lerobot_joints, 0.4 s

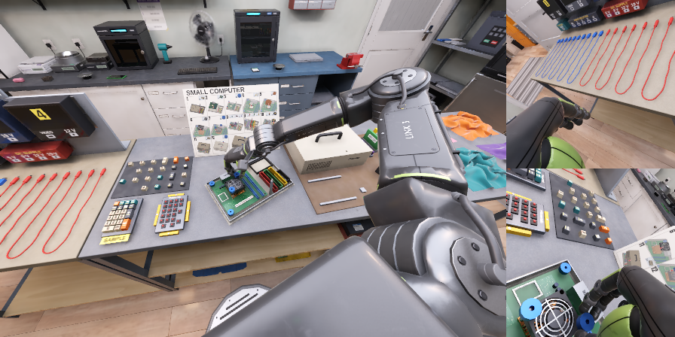R joints 107 50 -130 110 -115 29 -138, 489 -176 81, 0 0 -100, 83 56 0, 17, tips 15 28 125, 24 60 125, 6 60 126, -10 40 66, -22 39 59. L joints -11 66 40 129 54 -104 47, 349 469 219, 0 0 -100, -82 -57 1, 96, tips 15 12 123, 21 -106 124, 4 -106 125, -13 -107 122, -28 -104 102. Torso joints 466. Base. Head -28 48. Camera 91 -36 574, 59 -32 -74, -47 -88 0
{"right_j1.pos": 107.0, "right_j2.pos": 49.9, "right_j3.pos": -129.7, "right_j4.pos": 110.2, "right_j5.pos": -115.3, "right_j6.pos": 29.2, "right_j7.pos": -138.1, "right_grip.pos": 18, "right_thumb_x.pos": 15.1, "right_thumb_y.pos": 27.6, "right_thumb_z.pos": 124.7, "right_index_x.pos": 24.0, "right_index_y.pos": 60.1, "right_index_z.pos": 125.4, "right_middle_x.pos": 6.3, "right_middle_y.pos": 59.8, "right_middle_z.pos": 125.5, "right_ring_x.pos": -10.1, "right_ring_y.pos": 40.4, "right_ring_z.pos": 65.8, "right_little_x.pos": -21.6, "right_little_y.pos": 39.0, "right_little_z.pos": 59.2, "left_j1.pos": -11.2, "left_j2.pos": 65.9, "left_j3.pos": 39.9, "left_j4.pos": 129.1, "left_j5.pos": 54.1, "left_j6.pos": -103.7, "left_j7.pos": 47.5, "left_grip.pos": 100, "left_thumb_x.pos": 15.1, "left_thumb_y.pos": 12.0, "left_thumb_z.pos": 123.1, "left_index_x.pos": 21.1, "left_index_y.pos": -105.7, "left_index_z.pos": 124.2, "left_middle_x.pos": 4.0, "left_middle_y.pos": -106.2, "left_middle_z.pos": 125.3, "left_ring_x.pos": -12.5, "left_ring_y.pos": -106.9, "left_ring_z.pos": 121.5, "left_little_x.pos": -28.1, "left_little_y.pos": -104.4, "left_little_z.pos": 102.2, "t1.pos": 466.3, "forward.pos": 0.0, "left.pos": 0.0, "turn_left.pos": 0.0, "pan.pos": -28.1, "tilt.pos": 47.9}

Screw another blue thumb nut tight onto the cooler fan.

{"right_j1.pos": 102.1, "right_j2.pos": 50.7, "right_j3.pos": -122.6, "right_j4.pos": 113.2, "right_j5.pos": -126.1, "right_j6.pos": 40.6, "right_j7.pos": -120.8, "right_grip.pos": 0, "right_thumb_x.pos": 15.6, "right_thumb_y.pos": 40.1, "right_thumb_z.pos": 121.9, "right_index_x.pos": 22.8, "right_index_y.pos": 55.0, "right_index_z.pos": 124.3, "right_middle_x.pos": 6.3, "right_middle_y.pos": 54.6, "right_middle_z.pos": 123.4, "right_ring_x.pos": -10.1, "right_ring_y.pos": 40.4, "right_ring_z.pos": 63.7, "right_little_x.pos": -21.0, "right_little_y.pos": 39.1, "right_little_z.pos": 57.8, "left_j1.pos": -11.1, "left_j2.pos": 65.9, "left_j3.pos": 40.0, "left_j4.pos": 129.1, "left_j5.pos": 54.2, "left_j6.pos": -103.8, "left_j7.pos": 47.5, "left_grip.pos": 100, "left_thumb_x.pos": 15.0, "left_thumb_y.pos": 12.0, "left_thumb_z.pos": 123.1, "left_index_x.pos": 21.1, "left_index_y.pos": -105.6, "left_index_z.pos": 124.2, "left_middle_x.pos": 4.0, "left_middle_y.pos": -106.2, "left_middle_z.pos": 125.3, "left_ring_x.pos": -12.6, "left_ring_y.pos": -106.9, "left_ring_z.pos": 121.5, "left_little_x.pos": -28.2, "left_little_y.pos": -104.4, "left_little_z.pos": 102.2, "t1.pos": 466.1, "forward.pos": 0.1, "left.pos": 0.1, "turn_left.pos": 0.0, "pan.pos": -28.0, "tilt.pos": 47.9}
